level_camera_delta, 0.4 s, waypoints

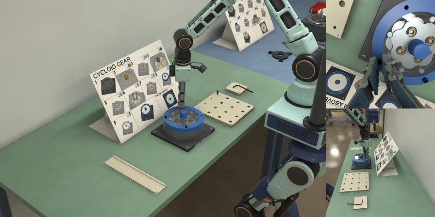R 74 976 1540, 0 100 0, 2 0 -100, 8. Base. Camera 1064, 0 55 84, 100 0 0

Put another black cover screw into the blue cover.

R499503501499512501492
